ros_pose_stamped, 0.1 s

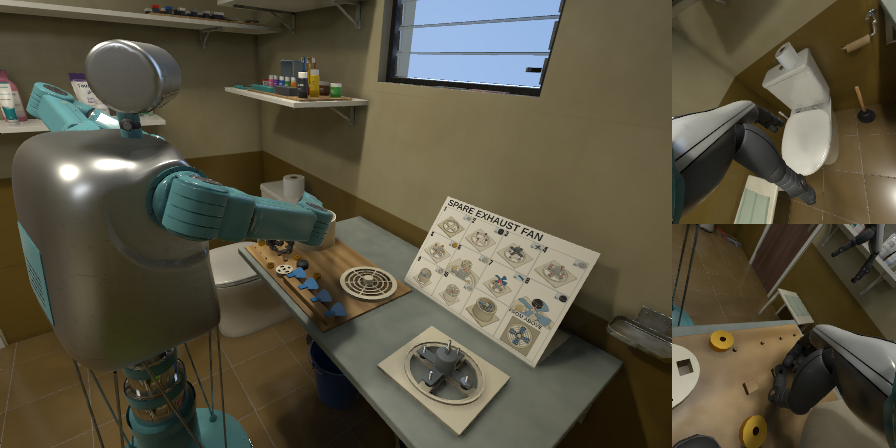R 484 60 15, 0 0 -100, -29 96 0, 7, tips 18 31 107, 18 61 108, 6 44 71. L 365 446 157, 0 0 -100, -91 -42 0, 96, tips 15 12 123, 21 -106 124, 4 -106 125. Base. Camera -194 -767 627, 69 59 -42, 66 -75 4
right_pose: {position: {x: 0.4839, y: 0.0604, z: 0.0145}, orientation: {x: -0.148, y: 0.989, z: 0.001, w: 0.000}}
right_gripper: {position: 0.0070}
right_thumb: {thumb_x: 0.0176, thumb_y: 0.0305, thumb_z: 0.1068}
right_index: {index_x: 0.0179, index_y: 0.0613, index_z: 0.1080}
right_middle: {middle_x: 0.0063, middle_y: 0.0437, middle_z: 0.0713}
left_pose: {position: {x: 0.3655, y: 0.4462, z: 0.1566}, orientation: {x: 0.844, y: -0.537, z: 0.001, w: 0.001}}
left_gripper: {position: 0.0960}
left_thumb: {thumb_x: 0.0152, thumb_y: 0.0119, thumb_z: 0.1231}
left_index: {index_x: 0.0212, index_y: -0.1056, index_z: 0.1243}
left_middle: {middle_x: 0.0041, middle_y: -0.1062, middle_z: 0.1253}
base: {forward: 0.0000, left: 0.0000, turn_left: 0.000}

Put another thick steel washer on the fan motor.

right_pose: {position: {x: 0.4829, y: 0.0515, z: 0.0325}, orientation: {x: -0.148, y: 0.989, z: 0.001, w: 0.000}}
right_gripper: {position: 0.0000}
right_thumb: {thumb_x: 0.0177, thumb_y: 0.0349, thumb_z: 0.1045}
right_index: {index_x: 0.0190, index_y: 0.0559, index_z: 0.1060}
right_middle: {middle_x: 0.0063, middle_y: 0.0437, middle_z: 0.0683}
left_pose: {position: {x: 0.3655, y: 0.4462, z: 0.1567}, orientation: {x: 0.844, y: -0.537, z: 0.001, w: 0.001}}
